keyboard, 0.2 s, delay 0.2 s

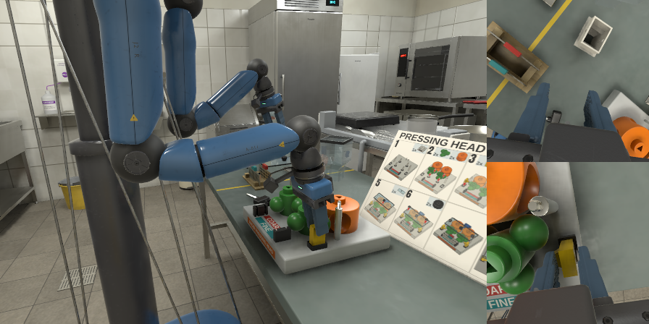R 160 327 586, 19 98 6, 32 -1 -95, 26. L 121 175 1065, 32 94 14, 72 -15 -67, 44. Base. Camera 1208, -1 28 96, 100 3 0

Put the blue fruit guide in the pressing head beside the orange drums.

R> a3 r17 s4
